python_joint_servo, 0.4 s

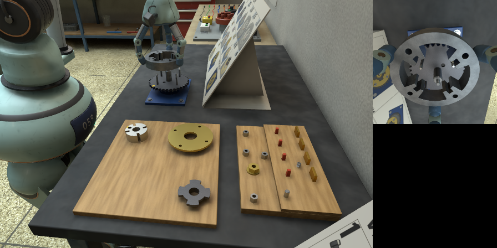R joints -13 0 134 -4 39 -129, 298 69 999, 0 -1 -100, -82 57 -1, 97, tips 0 -58 147, 49 28 147, -47 27 147. Torso joints 282. Base. Camera 443 -610 1246, -11 82 -57, 99 11 -3
arm.servo_j([-0.235, -0.005, 2.339, -0.070, 0.686, -2.243])
arm.gripper.move(0.097)
arm.move_thumb(0.000, -0.058, 0.147)
arm.move_index(0.049, 0.028, 0.147)
arm.move_middle(-0.047, 0.027, 0.147)
torso.move(0.282)
base.move(0.000, 0.000, 0.000)

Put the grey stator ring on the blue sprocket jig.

arm.servo_j([-0.366, 0.051, 2.319, -0.075, 0.656, -2.271])
arm.gripper.move(0.082)
arm.move_thumb(0.000, -0.028, 0.143)
arm.move_index(0.011, 0.007, 0.137)
arm.move_middle(-0.010, 0.007, 0.137)
